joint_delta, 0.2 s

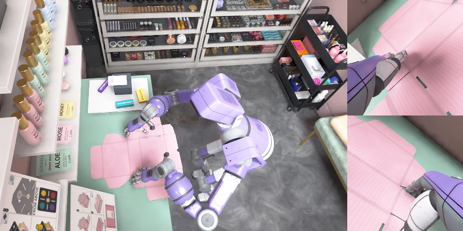R joints 76 29 -36 113 31 -105 43, 540 -132 842, -12 0 -99, 99 -1 -12, 96, tips 15 -12 123, 21 106 124, 4 107 125, -13 107 122. L joints 90 48 -58 120 53 -89 51, 490 144 831, -19 3 -98, -97 17 20, 30, tips 55 -104 75, 26 -143 97, 4 -154 101, -17 -145 97. Torso joints 323. Base. Camera 566 588 2180, -17 -51 -84, -98 18 8

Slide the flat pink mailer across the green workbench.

R498497499498509500495500t500500500i500500500m501495501r500500500 L505506492509503496511500t500500500i500499500m500500500r500500500 B500500500
